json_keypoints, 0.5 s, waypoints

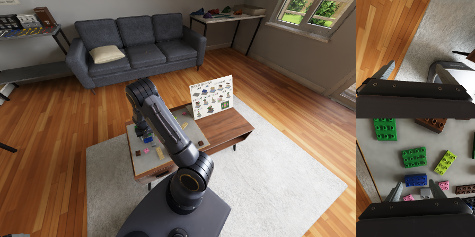R 491 -245 477, 0 0 -100, -45 -89 0, 70. L 421 438 597, 0 0 -100, 0 -100 0, 110. Base. Head -49 50. Camera 24 -57 1244, 42 -48 -77, -75 -66 0
{"right": {"points": [490.7, -244.9, 597.3, 511.2, -204.5, 477.3, 470.5, -285.2, 477.2]}, "left": {"points": [421.7, 438.0, 717.5, 421.5, 372.9, 597.6, 421.5, 502.9, 597.4]}, "base": [0.0, 0.0, 0.000], "head": [-0.847, 0.878]}

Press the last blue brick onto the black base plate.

{"right": {"points": [490.7, -246.4, 585.5, 511.1, -206.1, 465.5, 470.3, -286.8, 465.5]}, "left": {"points": [421.6, 438.1, 717.5, 421.3, 373.0, 597.6, 421.3, 503.0, 597.5]}, "base": [0.1, 0.2, 0.000]}
